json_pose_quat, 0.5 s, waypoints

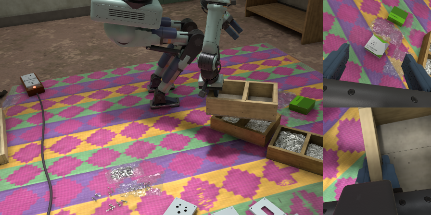R 183 -381 198, 20 39 -90, 90 -43 2, 20. L 416 -3 327, 61 -36 -71, -50 -86 0, 94. Camera -115 -1442 829, 6 85 -53, 99 -12 -8
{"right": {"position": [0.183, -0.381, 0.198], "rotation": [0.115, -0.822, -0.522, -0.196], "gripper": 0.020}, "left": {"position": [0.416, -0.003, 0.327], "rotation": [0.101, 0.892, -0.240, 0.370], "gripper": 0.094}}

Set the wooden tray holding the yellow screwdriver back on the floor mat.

{"right": {"position": [0.119, -0.425, 0.164], "rotation": [0.039, -0.938, -0.243, -0.245], "gripper": 0.001}, "left": {"position": [0.416, -0.002, 0.327]}}
